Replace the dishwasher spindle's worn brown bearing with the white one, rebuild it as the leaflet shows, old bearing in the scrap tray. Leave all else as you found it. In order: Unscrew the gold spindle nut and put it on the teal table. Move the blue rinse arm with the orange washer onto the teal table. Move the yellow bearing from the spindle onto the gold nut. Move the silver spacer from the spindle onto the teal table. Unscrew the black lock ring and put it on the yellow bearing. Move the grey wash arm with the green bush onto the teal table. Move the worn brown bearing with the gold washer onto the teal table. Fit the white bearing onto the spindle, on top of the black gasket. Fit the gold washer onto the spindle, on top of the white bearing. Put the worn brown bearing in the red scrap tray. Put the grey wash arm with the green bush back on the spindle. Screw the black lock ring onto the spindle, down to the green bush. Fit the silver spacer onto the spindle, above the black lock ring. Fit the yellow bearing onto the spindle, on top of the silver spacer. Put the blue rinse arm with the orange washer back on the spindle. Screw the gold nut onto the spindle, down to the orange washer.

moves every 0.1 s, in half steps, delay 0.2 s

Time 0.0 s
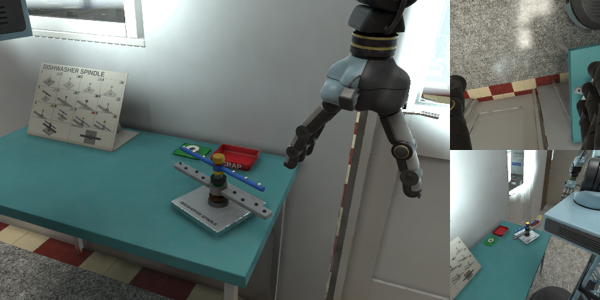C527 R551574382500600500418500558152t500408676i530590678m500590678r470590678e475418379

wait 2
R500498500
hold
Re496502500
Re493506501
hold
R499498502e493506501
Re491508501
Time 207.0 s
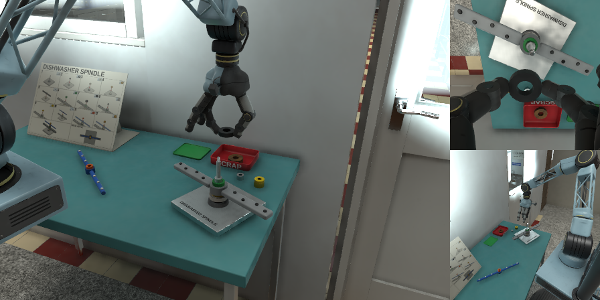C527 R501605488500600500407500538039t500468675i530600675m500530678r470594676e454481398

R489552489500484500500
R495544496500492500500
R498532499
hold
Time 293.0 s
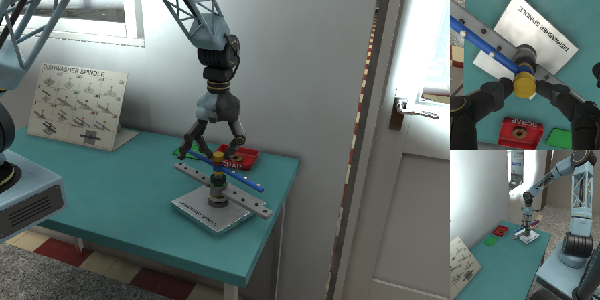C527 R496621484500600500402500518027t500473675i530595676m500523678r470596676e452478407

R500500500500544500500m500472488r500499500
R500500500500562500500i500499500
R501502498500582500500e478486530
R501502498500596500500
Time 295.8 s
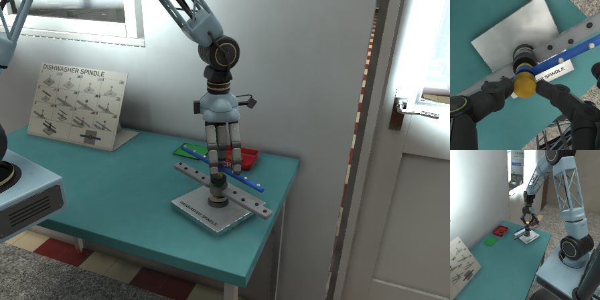C527 R496621484500600501512500401026t500474675i530594676m500523677r470595676e425467449

R500502500500548500500
hold
hold
Rt500515495m500475490
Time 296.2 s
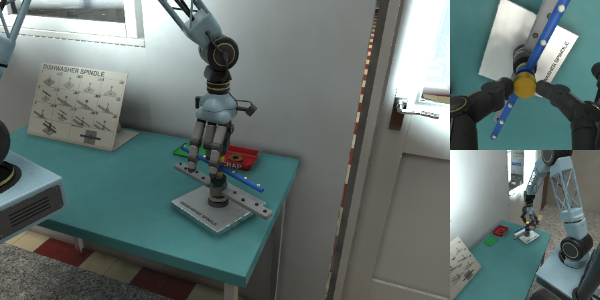C527 R496621484500600501457501410026t500474675i530594676m500523677r470595676e422468453

Rt500506498m500489497
R500504500t500499500m500500501
R500506500498492499500m500501500
R502506501498458499500t500499500
R500504500499422502500m500500499
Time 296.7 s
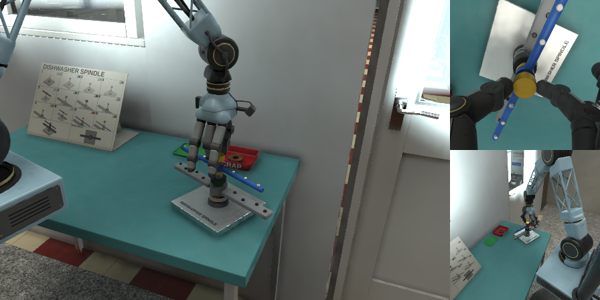C527 R496621484501600500457501410029t500472675i530594676m500525678r470595676e422468453

R501500498499402502500t500498500i500502499m500502499r500502499
R500500500500398500500t500498500
R500500500502400501500t500498500m500502500
R500500500502400501500t500499500i500505498r500504498
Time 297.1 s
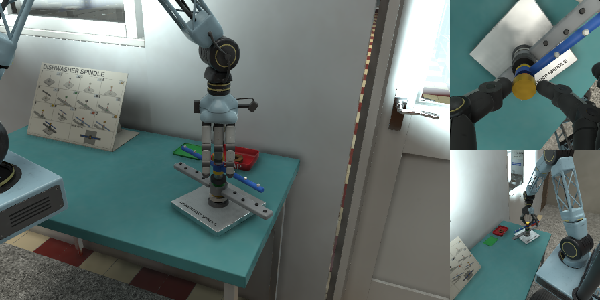C527 R496622484500600500509500400033t500470675i530595676m500526677r470595676e425468451

R501500498500400500500i500510495r500510495e521498466
R500500500500400500500i500515492m500501500r500518490
R500498500500400500500i500516490r500519488
R500500500501400503500i500514491r500516489
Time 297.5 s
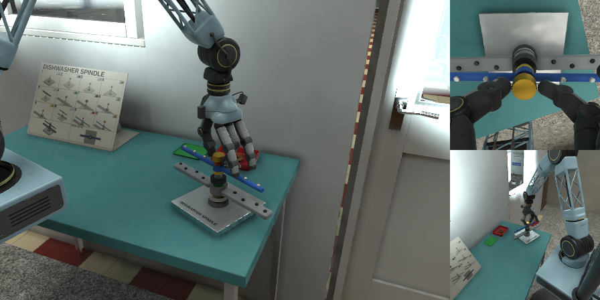C527 R496622484500600500566500425035t500469675i530600674m500528677r470600674e428468444

R497500501499400502500i500512492r500511491
R500500500500400500500i500509494m500501501r500507494
R500500500502400501500i500506495r500504496
R501500498502400501500i500503497e523506462
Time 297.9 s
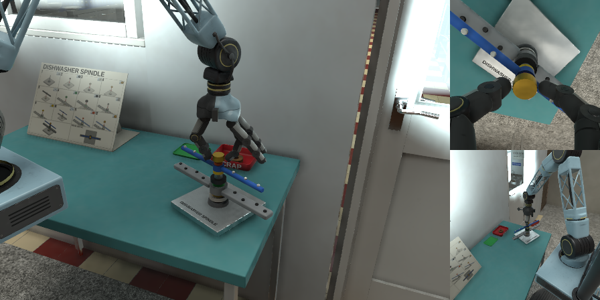C527 R496622484500600500600500495036t500469675i530620661m500528677r470621660e432468439

R501500498500400500500i500503497
R500500500500400500500i500505496r500501499
R499500502500400500500
R500500500500400500500i500503497
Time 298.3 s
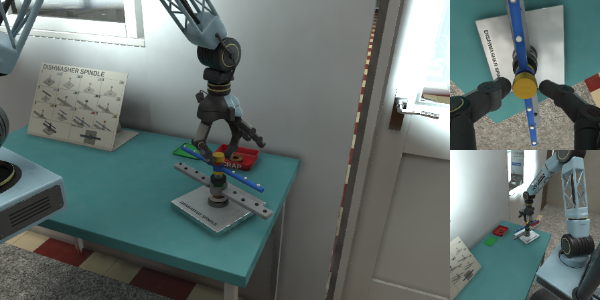C527 R496622484500600500578500562037t500469675i530621660m500530678r470624657e436469432

R501500498500398500500e525510461
R500500500499396502500
R500500500499396502500
R500500500500396500500
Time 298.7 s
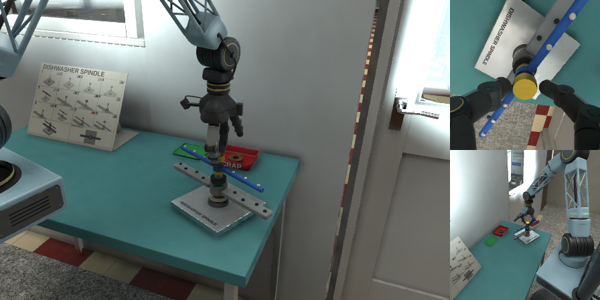C527 R496622484500600500518500598037t500469675i530625657m500530678r470624657e440470425

R500500500502396501500
R500500500502396501500
R500502500500396500500e532522455
R500500500500396500500
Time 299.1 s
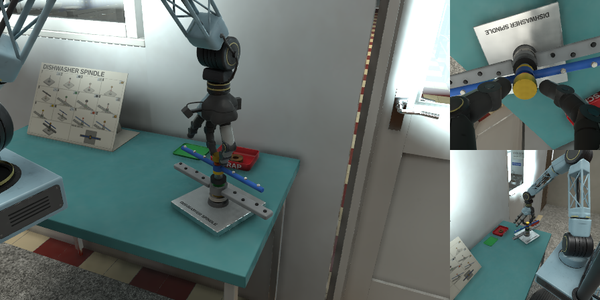C527 R496622484500600500454500589037t500469675i530625657m500530678r470624657e445473418

R500500500500396500500
R502500501500396500500
R499500502500396500500
R498500499500398500500
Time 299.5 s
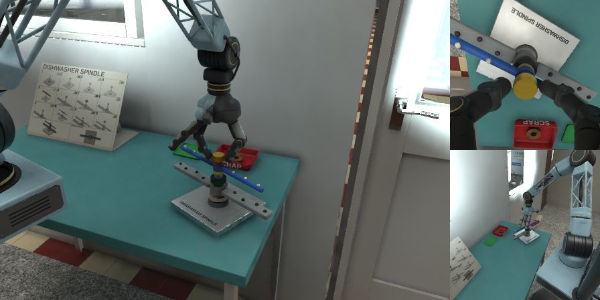C527 R496622484500600500403500525037t500469675i530625657m500530678r470624657e451477408

R500500500500428500500
hold
hold
hold
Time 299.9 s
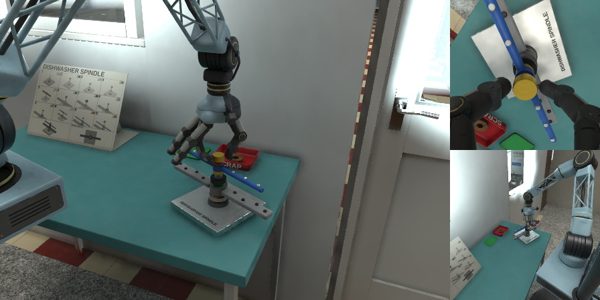C527 R496622484500600500405500468037t500469675i530625657m500530678r470624657e457483401

R501500498500500500500
R500500500
hold
Rt500502501m500496500
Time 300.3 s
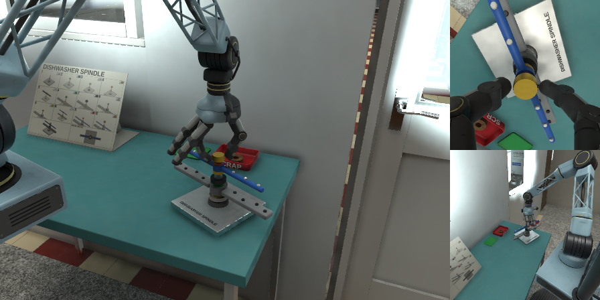C527 R496622484500600500406500466037t500469675i530625657m500530678r470624657e457483401

Rt500504501m500494500
hold
R500500500500502500500t500505500m500499500
Rt500503499m500495498
Rt500510497i500495504m500484495r500497503
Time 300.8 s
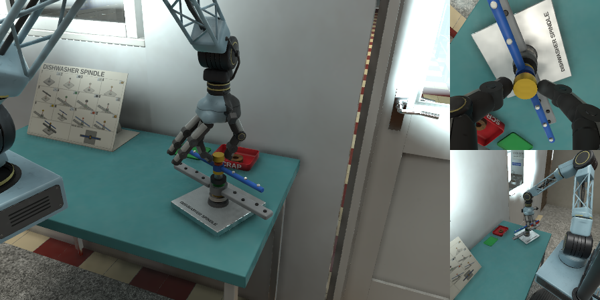C527 R496622484500600500406500466032t500472676i530625657m500526679r470624657e457483401

R498500499500516500500t500516494i500493506m500473490r500495505e498500499
R498500499500554500500t500519492i500493506m500469487r500493506
R500500500500588500500i500492506r500492506
R500500500500604500500t500520493i500492506r500492506
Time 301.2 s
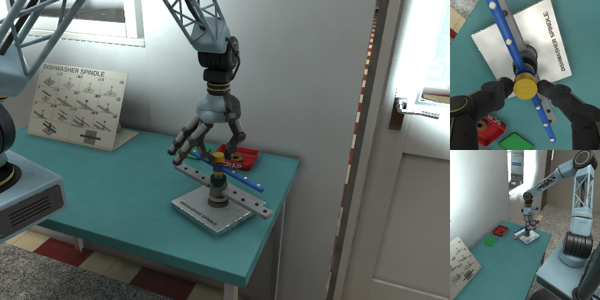C527 R496622484500600500405500470028t500473676i530621660m500525678r470623659e457483401

R500498500500606500500t500519493i500492506r500492506
R501498498500606500500i500492505r500492505
R500498500500604500500i500492505r500492505
R500498500500604500500i500492505r500492505e473480538
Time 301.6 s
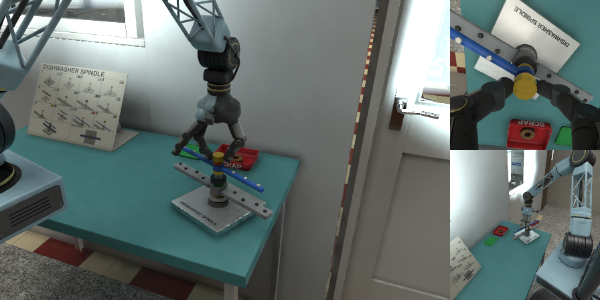C527 R496622484500600500407500536027t500474675i530612667m500524678r470613666e451477409

R498498499500604500500i500492505r500492505
R500498500498606499500i500492504r500492505
R498500499498606499500r500493504
R500498500500604500500
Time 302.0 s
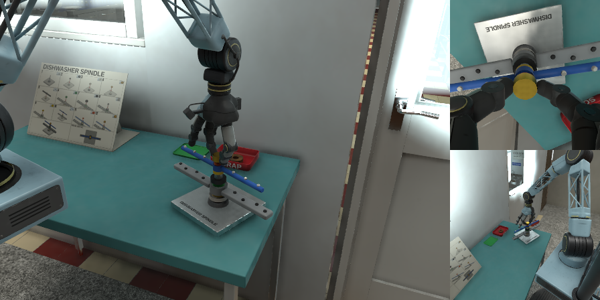C527 R496622484499600500456500590027t500474675i530603673m500524678r470604672e445473417

R500498500500604500500i500496501m500471488e478490532
R500500500500604500500
R500498500498602499500
R500498500498600499500
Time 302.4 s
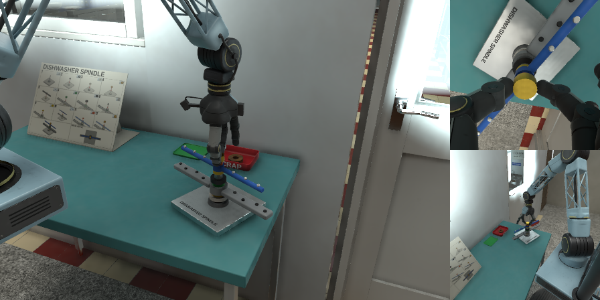C527 R496622484499600500529500596027t500474675i530597675m500524678r470597676e440471425

R500500500500600500500
R500498500500600500500
R500498500500600500500e482496527
R500500500498600499500
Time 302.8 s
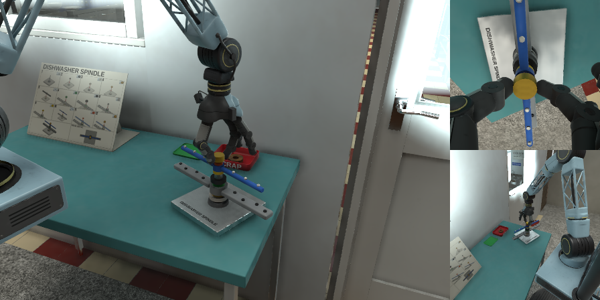C527 R496622484500600500585500553027t500474675i530594676m500524678r470597676e436469433

R500498500500600500500
R500498500500600500500
R500500500500600500500
R500500500498600499500e484498528
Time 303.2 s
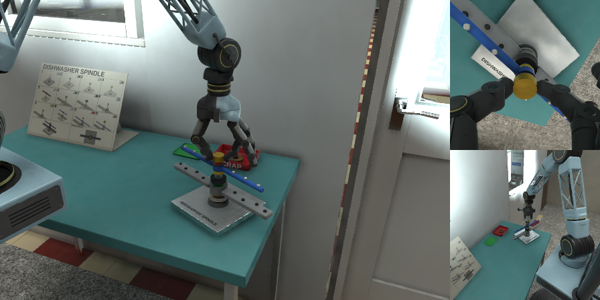C527 R496622484500600500599500484027t500474675i530594676m500524678r470597676e432468439

R500498500498600499500
R500498500500600500500
R500500500500600500500
R500500500500600500500
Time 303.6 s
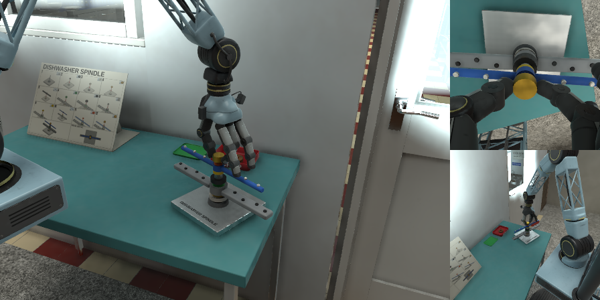C527 R496622484500600500571500430027t500474675i530594676m500524678r470597676e428468444

R500498500500600500500
R500498500500600500500
R500500500498590499500e487502525
R501498498498556499500
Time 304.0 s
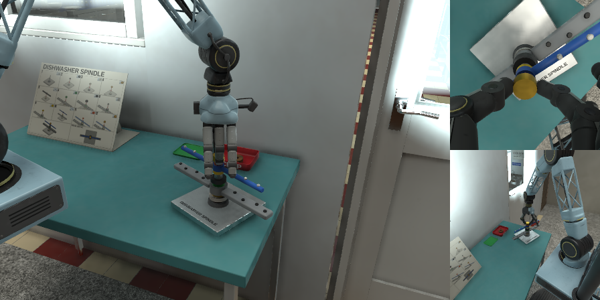C527 R496622484500600501499501400027t500474675i530594676m500524678r470597676e425468451

R501498498500522500500
hold
hold
Rt500514496m500479493
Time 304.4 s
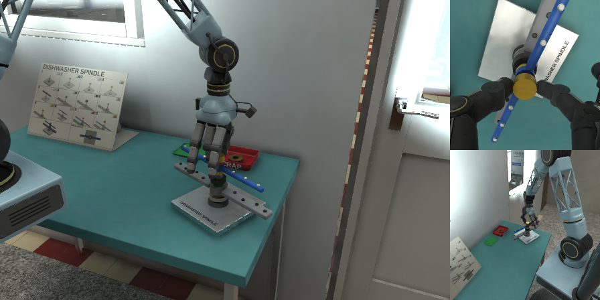C527 R496622484500600500457500410027t500474675i530594676m500524678r470597676e423468454

Rt500504499m500494498
R501498498500498500500t500499500m500501500
R500500500500492500500
R500500500500460500500t500499500
R500500500500424500500m500500499
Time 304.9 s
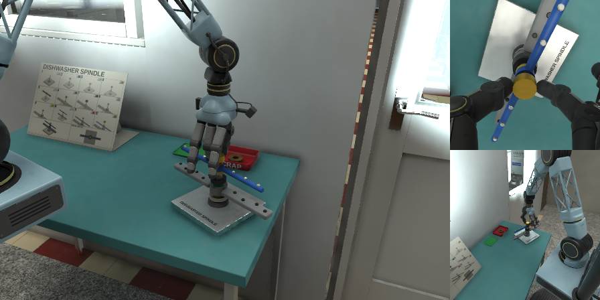C527 R496622484500600500458500409030t500472676i530594676m500525678r470597676e423468454

R501500498500402500500t500497500i500504498m500503500r500503498
R500500500500398500500
R500500500500400500500t500497499
R500500500500400500500t500499500i500505498m500501500r500505498
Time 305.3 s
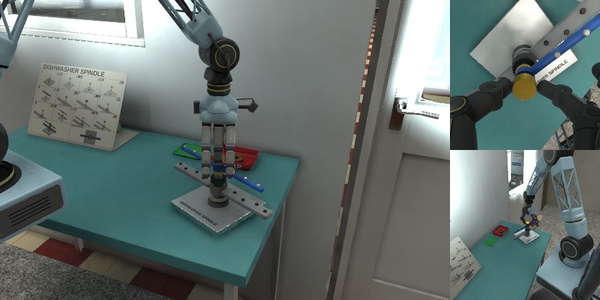C527 R496622484500600500510500400034t500470676i530595675m500527678r470598675e425468450

R500500500502400501500i500515492r500513492
R500500500502400501500i500519489r500516490
R500500500500400500500i500516490r500515490e519502465
R500500500500400500500i500512491r500513490
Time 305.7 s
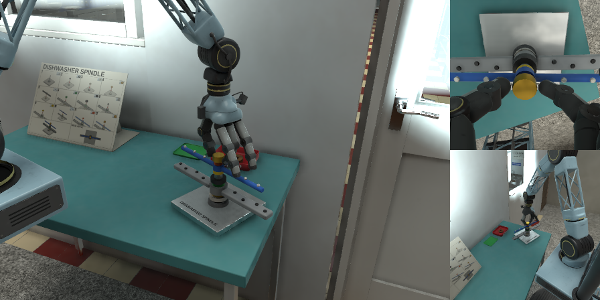C527 R496622484500600500572500431037t500468676i530606670m500529678r470607670e428468445

R500500500500400500500i500509493r500509493
R501500498499400502500i500507494
R498500499499400502500r500505496
R500500500502400501500r500502498
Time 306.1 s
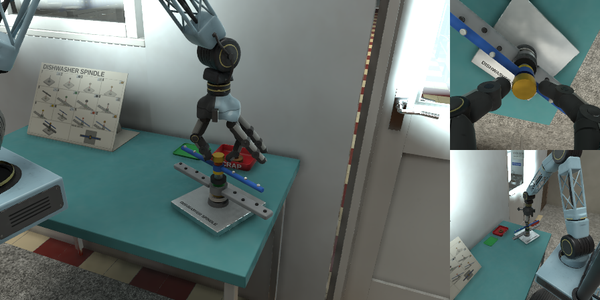C527 R496622484501600500600499495037t500469676i530622659m500529678r470622660e432468438

R500498500502400501500i500501499
R500498500500400500500r500501499e522506464
R500500500500400500500r500503497
R501502498500400500500
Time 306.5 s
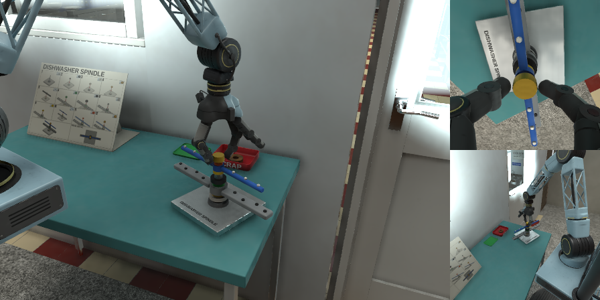C527 R496622484500600500578500562037t500469676i530624657m500529678r470622659e436469432

R500500500500398500500
R499500502500396500500
R500500500499396502500
R501500498499396502500e531516459
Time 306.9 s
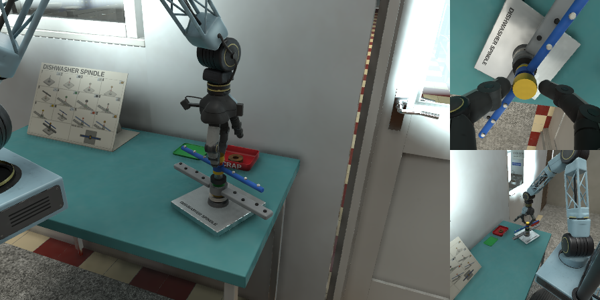C527 R496622484500600500518500598037t500469676i530624657m500529678r470623659e440470425

R500500500500396500500
R500500500502396501500
R500500500502396501500
R502500501500396500500
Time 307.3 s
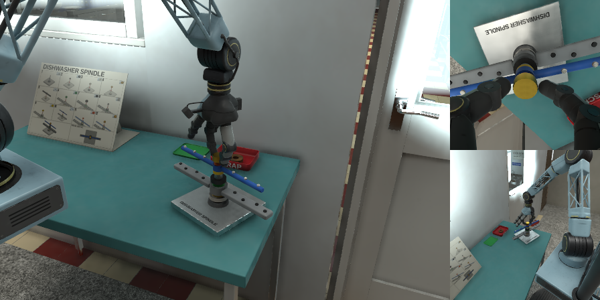C527 R496622484500600500446500584037t500469676i530624657m500529678r470622659e445473418

R500500500500396500500e533526453
R499500502500396500500
R501502498500396500500
R498502499500398500500
